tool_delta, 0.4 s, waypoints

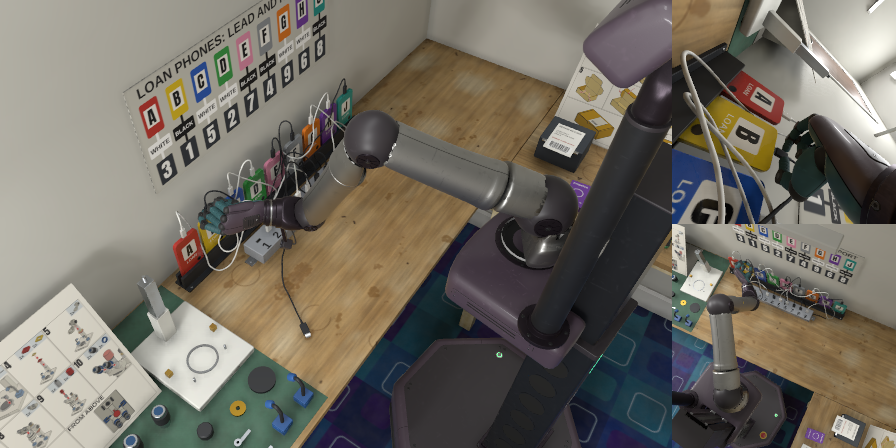R -291 998 901, -85 -5 52, -51 -14 -85, 1, tips 16 36 106, 19 58 108, 6 45 62, -10 43 56, -22 42 51. Base. Camera 1168, 0 76 65, 100 0 0

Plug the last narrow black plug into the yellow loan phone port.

R507500499500501494499t506518490i504482487m500500500r500500500l500500500
